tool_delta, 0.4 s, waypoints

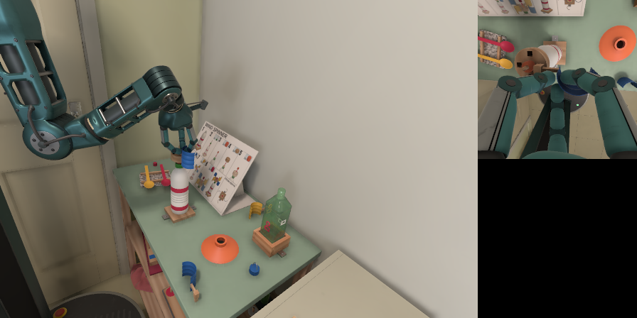R -142 294 653, 11 96 26, 15 25 -96, 9, tips 0 -12 151, 12 7 152, -10 6 152. Base. Camera 587, 5 43 90, 99 -11 0

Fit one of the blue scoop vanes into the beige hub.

R503478455492503500511t500495501i504503500m494503500 B500500500
